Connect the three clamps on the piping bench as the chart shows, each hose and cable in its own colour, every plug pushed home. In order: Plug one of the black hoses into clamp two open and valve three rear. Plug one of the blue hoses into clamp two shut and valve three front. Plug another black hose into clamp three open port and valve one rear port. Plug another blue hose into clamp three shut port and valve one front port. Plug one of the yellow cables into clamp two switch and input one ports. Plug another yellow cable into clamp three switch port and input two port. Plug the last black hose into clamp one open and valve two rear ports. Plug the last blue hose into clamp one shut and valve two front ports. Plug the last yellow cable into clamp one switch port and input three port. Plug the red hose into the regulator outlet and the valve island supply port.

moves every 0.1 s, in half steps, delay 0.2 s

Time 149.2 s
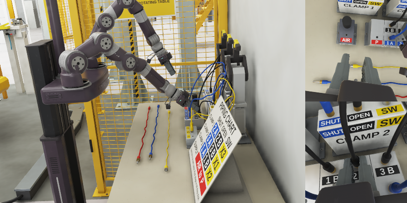C519 R546660670578562495494500400013e457580642 L519619721546589492484500401024e458509714

hold
hold
R494506499
R495500498
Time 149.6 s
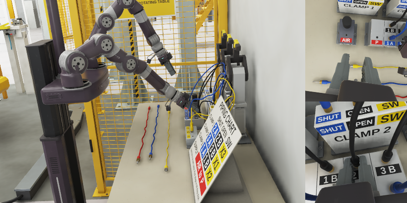C519 R546662670578562495494500400013e457582642 L519620721546589492484500401024e458509714

R495498498
L496496498
hold
hold
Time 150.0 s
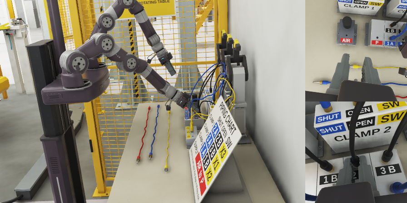C519 R546662670577563496494500400013e457581642 L519620721545589492484500401024e458509714

R496498500500500500515 L494502499502504501500
R494498499500500500512 L493506501505508502500
L488514503510512507500
R492498498 L482522505514516508500
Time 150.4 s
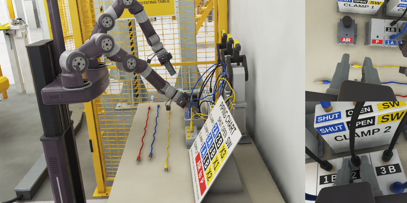C519 R546662670578563496494500400028e457581642 L519620721545589492482501402024e458509714

R486496498499500502500 L481526507519520506500
R477488498499500506500 L480528511522524505500
R461476500500500513500 L477530512523524506500
R446464502502500521500 L477530512525524507500
